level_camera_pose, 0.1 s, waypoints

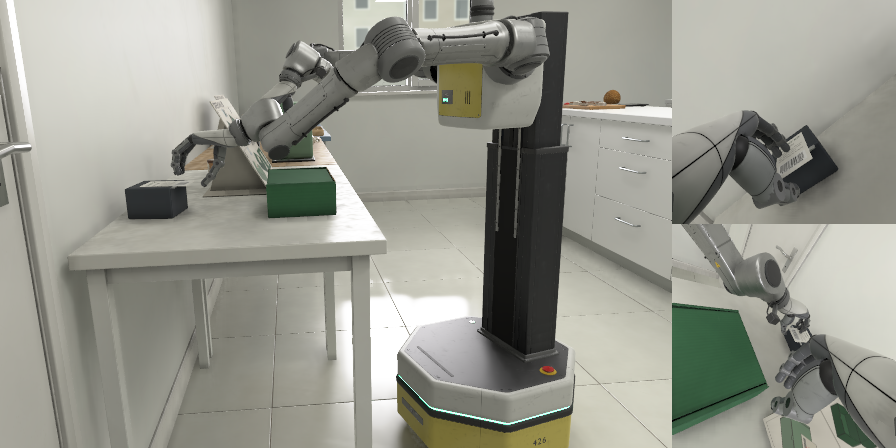R -160 127 1545, 0 100 0, -72 1 -70, 21, tips 15 32 134, 25 70 136, 7 69 135, -11 70 131. L -352 201 1352, -47 88 2, 88 47 -5, 48, tips 13 -19 134, 25 -83 136, 7 -83 135, -12 -83 132. Base. Camera 1096, -1 24 97, 100 3 0
R460532636500600500428501430021t500500500i500500500m500500500r500500500 L412550588453588502588547495048t500500500i500500500m500500500r500500500 B500500500

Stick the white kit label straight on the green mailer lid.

R460532636501600500428501430021r500501500 L405553589453588502588547495047 B501499500
